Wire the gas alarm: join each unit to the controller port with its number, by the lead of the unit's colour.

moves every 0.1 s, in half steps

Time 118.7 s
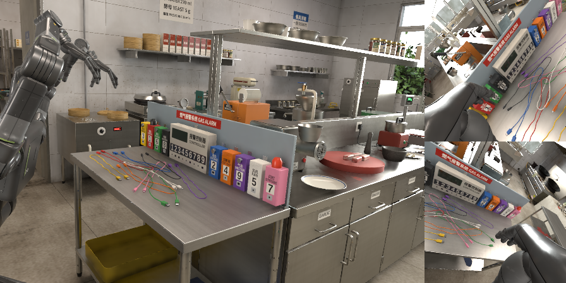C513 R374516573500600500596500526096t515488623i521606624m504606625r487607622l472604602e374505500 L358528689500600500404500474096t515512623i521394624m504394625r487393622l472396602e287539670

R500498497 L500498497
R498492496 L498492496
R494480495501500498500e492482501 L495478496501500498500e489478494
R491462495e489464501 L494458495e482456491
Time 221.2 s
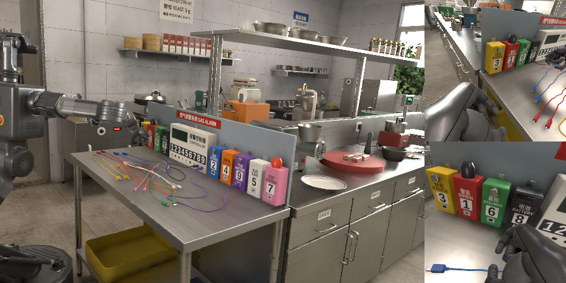C513 R398609709470588537577499564010t518529606i518565608m507544574r490540566l479539559e395549596 L318597768527574439409500459013t515473624i515434625m506456574r490459566l479461559e232585734

R411498573505448506500
R425500561504456505500
R447498543505468504500
R470498522503482502500
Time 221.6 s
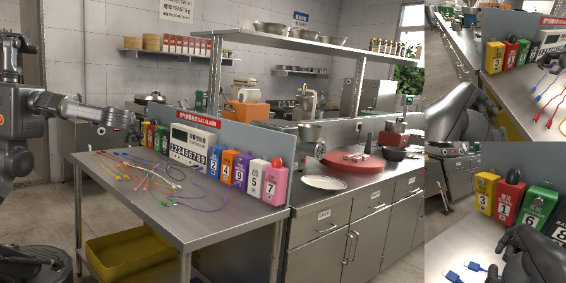C513 R385609719458586530558500582010t518529606i518565608m507544574r490540566l479539559e398556606 L318597768527574439409500459013t515473624i515434625m506456574r490459566l479461559e232585734

R485496506
R496496499
hold
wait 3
R498500499
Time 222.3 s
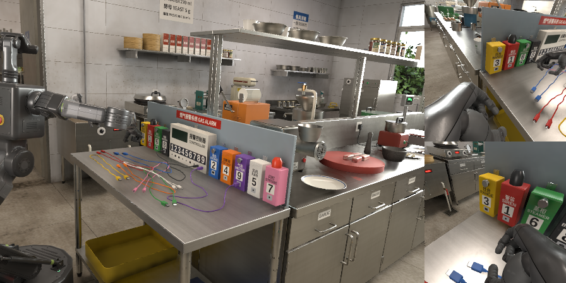C513 R385609720458586529557500582010t518529606i518565608m507544574r490540566l479539559e398557607 L318597768527574439409500459013t515473624i515434625m506456574r490459566l479461559e232585734

hold
hold
hold
R490518507498500499500t500498500i500502500
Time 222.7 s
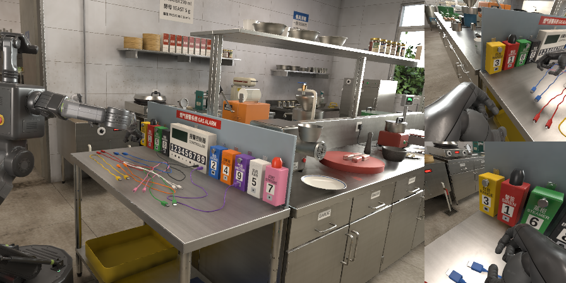C513 R385609720458586529557500582010t518529606i518565608m507544574r490540566l479539559e398557607 L318597768527574439409500459013t515473624i515434625m506456574r490459566l479461559e232585734

R479542517
R469568527498502499500
R466578532500502497500
R469574527500502497500
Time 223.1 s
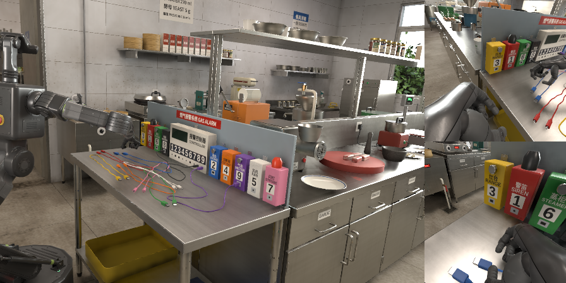C513 R380622725459586529557500582013t518528606i517567608m507544574r490540566l479539559e398563613 L318597768527574439409500459013t515473624i515434625m506456574r490459566l479461559e232585734

R475566519e496536532
R485550509e497524520
R492538504e497516513
R496520502
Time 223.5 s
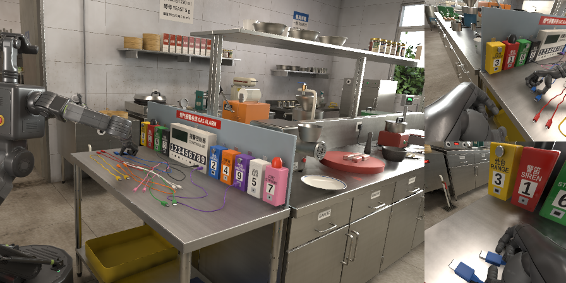C513 R377632727459587529558500582013t518527606i518566608m507544574r490540566l479539559e397569618 L318597768527574439409500459013t515473624i515434625m506456574r490459566l479461559e232585734

hold
Rt499500500
hold
hold
R497504498t499505500i500495500
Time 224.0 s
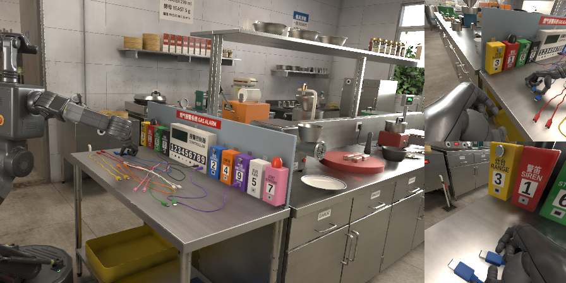C513 R377632727459587529558500582013t518527606i518566608m507544574r490540566l479539559e397569618 L318597768527574439409500459013t515473624i515434625m506456574r490459566l479461559e232585734

hold
hold
Ri501495500
hold
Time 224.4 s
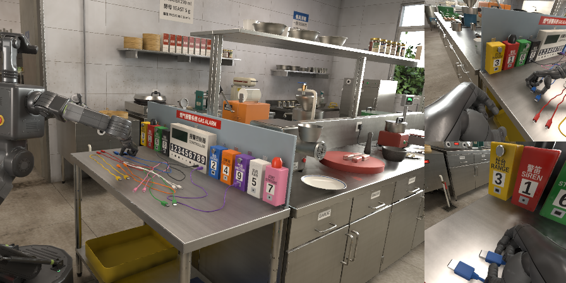C513 R377632727459587529558500582006t518531606i518561608m507544574r490540566l479539559e397569618 L318597768527574439409500459013t515473624i515434625m506456574r490459566l479461559e232585734

Rt499503500i500495500
R498504499t500504498i501496498
Rt501514494i502487493m500500497r500500498l500500498
Rt502522487i504480486r500500497
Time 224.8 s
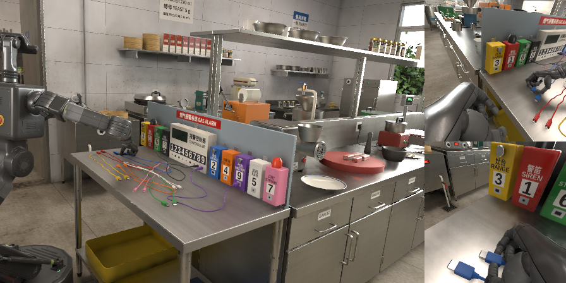C513 R377632727459587529558500582004t518532606i518559608m507544572r490540564l479540558e397570618 L318597768527574439409500459013t515473624i515434625m506456574r490459566l479461559e232585734

Rt502524486i505478485m500500497l501500497
Rt502524485m500500497r500500497
Rm500500497r500500497l501501498
R497506498t502524484i505477484m500500497l500500498
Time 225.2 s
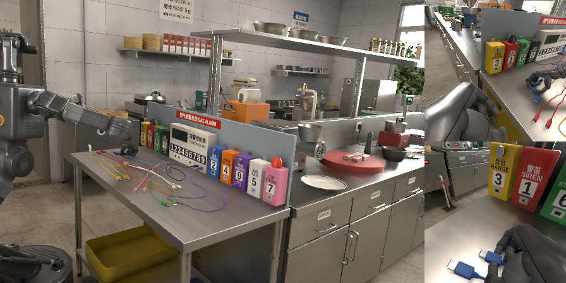C513 R377632727459587529558499582004t519533607i518559608m507544568r490540561l479540555e397570618 L318597768527574439409500459013t515473624i515434625m506456574r490459566l479461559e232585734

Rm500500497r500501497l500500498
hold
Rt501525484m500500497r500501497l500501498
R497494498
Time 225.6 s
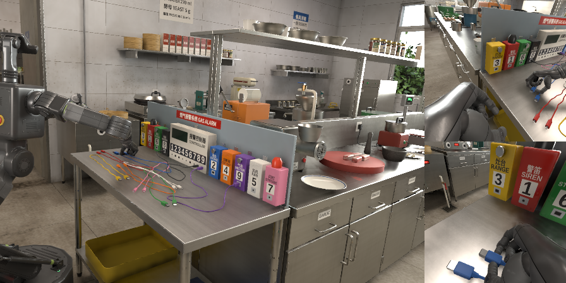C513 R377632727460587529558499582003t519533607i518559608m507544565r490541558l478540553e397570618 L318597768527574439409500459013t515473624i515434625m506456574r490459566l479461559e232585734

R497470498
R503442492498508499500t502525483m500501498r500501499l500501499
R518416483498518499500t501522486i504479486r500501498
R534426468498534499500t500517490i503483490m500501498l500501498
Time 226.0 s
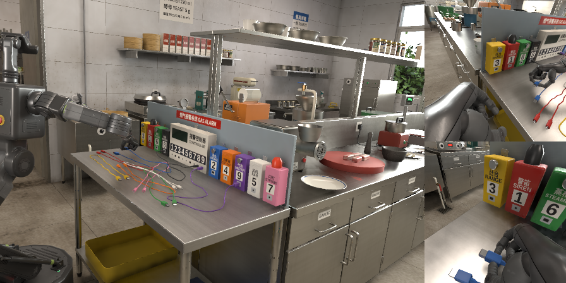C513 R379622726462587531564500577004t519533607i519558608m507545563r490542556l478542551e398566616 L318597768527574439409500459013t515473624i515434625m506456574r490459566l479461559e232585734

R551450456497548500500t500513493i502487493r500501498
R562476449497558500500t500515491i502485491
R566490447497562500500t501514492i503486492r500501500
R566496447497564500500t500513493
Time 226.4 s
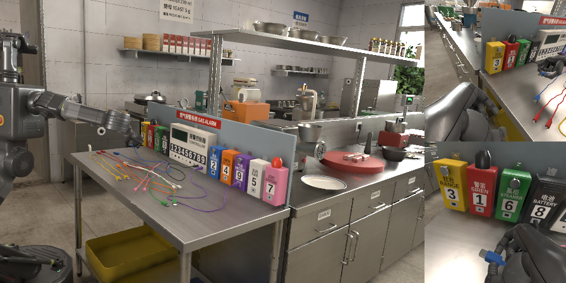C513 R390617718473588540585501553004t519533607i518558609m507545562r490543555l478542550e398561609 L318597768527574439409500459013t515473624i515434625m506456574r490459566l479461559e232585734

R566498447496564499500t500514492m500500501l500500501
R566498447496562499500t501517490i504484490
R566498447496562499500t501519489i504482488
R566498447497562498500i504482489l501500500
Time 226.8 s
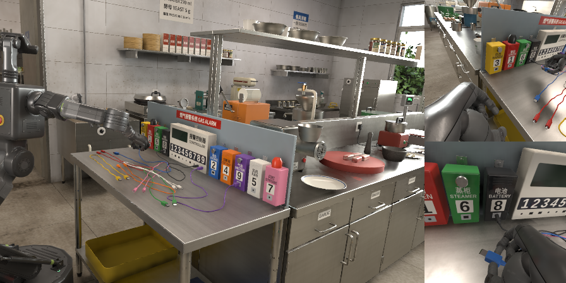C513 R404617708491589546599502515004t519533607i518558609m507545562r490543555l478542551e397559606 L318597768527574439409500459013t515473624i515434625m506456574r490459566l479461559e232585734

R565498449497564498500t500514492i503486492m500500499
R566498450496564499500t500516491i503484490
R566498450497564500500t501519489i504482488
R565498452497562500500t501518490i504482489
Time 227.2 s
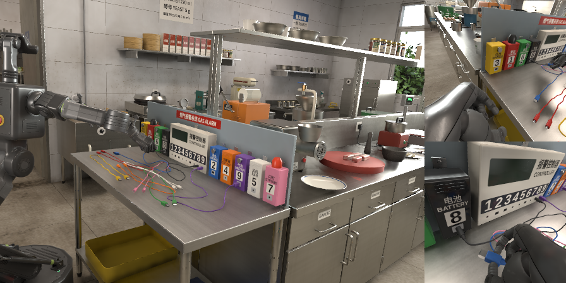C513 R419617697513589543595502468004t519533607i519558609m507545562r490543555l478542550e398560607 L318597768527574439409500459013t515473624i515434625m506456574r490459566l479461559e232585734

R565498452496562499500t501516491i503484490e503508522
R565496452496562499500t500513493i503487493
R565496452496562499500m500500501
R556498457496554499500
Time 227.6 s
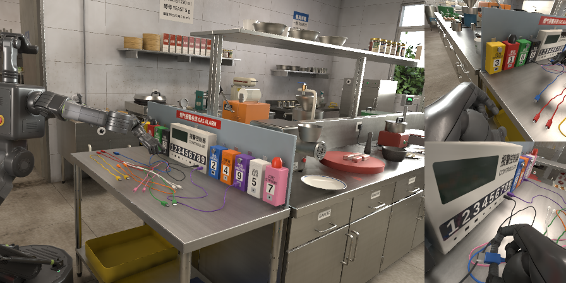C513 R431617689526590534578501437004t517533607i525558609m507545562r490543555l478542550e398562611 L318597768527574439409500459013t515473624i515434625m506456574r490459566l479461559e232585734

R546498467497544498500t502513493
R529498479498528499500
R513496490500514500500
Rt505513493i494488492
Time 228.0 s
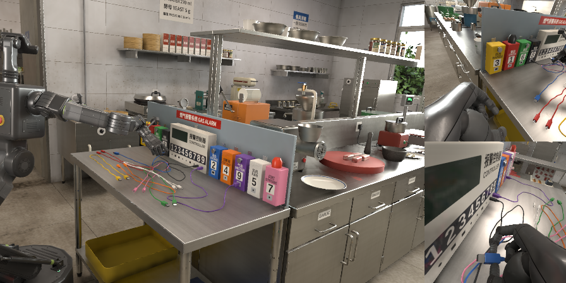C513 R438618684533591526562500422003t516533607i527557609m507545562r490543555l478542550e398564615 L318597768527574439409500459013t515473624i515434625m506456574r490459566l479461559e232585734

hold
hold
hold
hold
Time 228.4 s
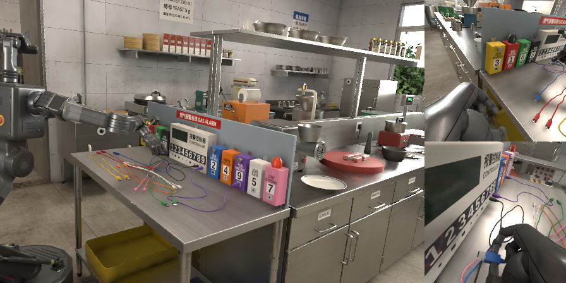C513 R438617684533591526562500422004t517533607i524558609m507545562r490543555l478542550e398564615 L318597768527574439409500459013t515473624i515434625m506456574r490459566l479461559e232585734

R503504502498506503500t505513493
R511510509495512509500
R521516516495518514500
R527518521493520515500
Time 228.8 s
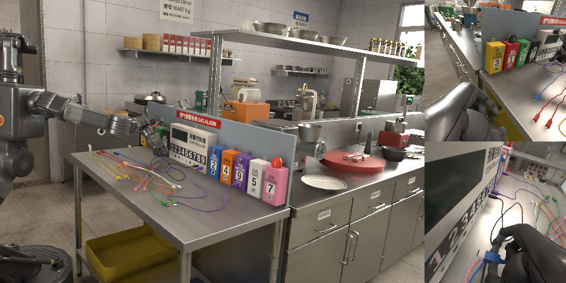C513 R441620686529593521556501417004t519533607i524558609m507545562r490543555l478542550e398567619 L318597768527574439409500459013t515473624i515434625m506456574r490459566l479461559e232585734

R529516522495516514500
R526510522497510508500
R516502515
Ri498486491
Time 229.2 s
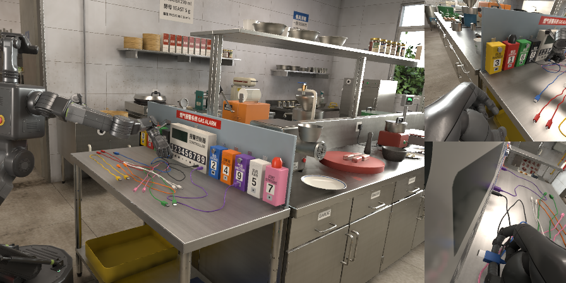C513 R445623689526595517550502413004t519533607i524558609m507545562r490543555l478542550e397570628 L318597768527574439409500459013t515473624i515434625m506456574r490459566l479461559e232585734

R500496500
hold
Rt503513493i503488493
hold
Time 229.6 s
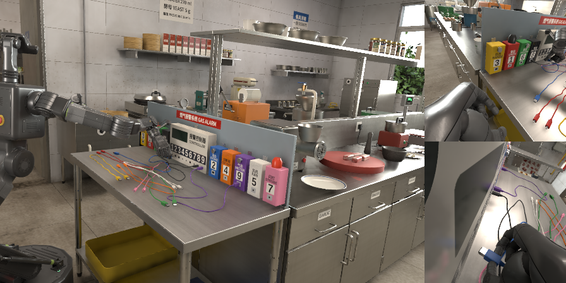C513 R446622690526595517550502414004t522532607i520559609m507545562r490543555l478542550e397570629 L318597768527574439409500459013t515473624i515434625m506456574r490459566l479461559e232585734

R498496499501494498500
R500496503501482496500t501513494i500486491
R502496504499474494500
R504498505499470494500i501487492
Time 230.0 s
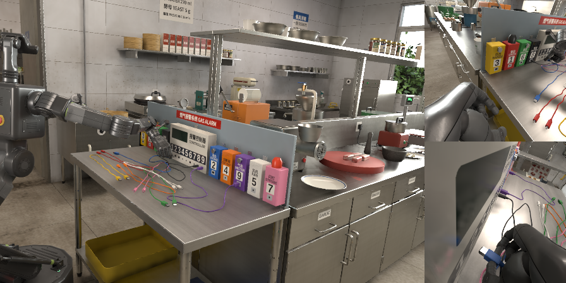C513 R446622690526595520558501419004t522532607i518558608m507545562r490543555l478542550e397570626 L318597768527574439409500459013t515473624i515434625m506456574r490459566l479461559e232585734

R505498504500470493500i502489494
R505498506500470493500
R506496505500476493500
R507496508501486496500
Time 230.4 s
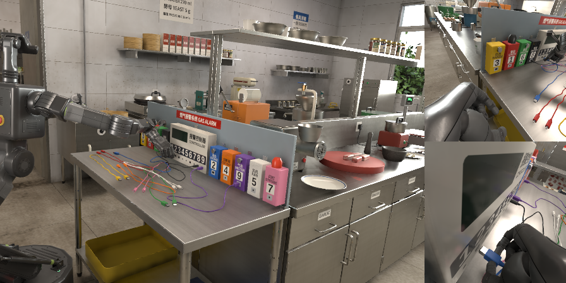C513 R447623692526593524572498431004t522533607i518558609m507545562r490543555l478542550e398568622 L318597768527574439409500459013t515473624i515434625m506456574r490459566l479461559e232585734

R508496506
R507496508t499513494i502488493
R508496506
R505496506
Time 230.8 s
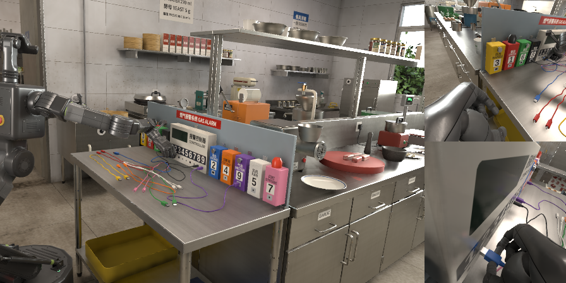C513 R449623693526593525574498432004t521533607i518558609m507545562r490543555l478542550e398568622 L318597768527574439409500459013t515473624i515434625m506456574r490459566l479461559e232585734

R504496505
Rt501515492i503486491
R502496504t502518490i504483489
Rt502520488i504481487
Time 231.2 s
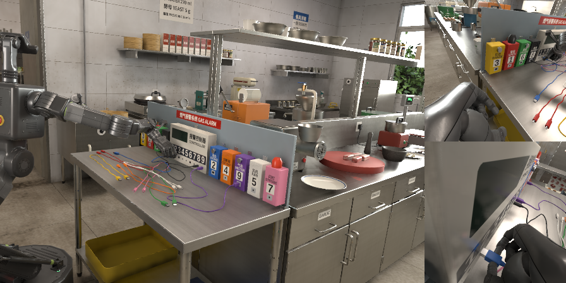C513 R450622693526593525573498432004t520533607i518558609m507545562r490543555l478542550e397569623 L318597768527574439409500459013t515473624i515434625m506456574r490459566l479461559e232585734

Rt503522487i505480486
R501496506500500500500t503527482i506476481
R501498506496502495500t503528480i506474479
R501498506492502491500i507474479
R502496507493502492500t504529480
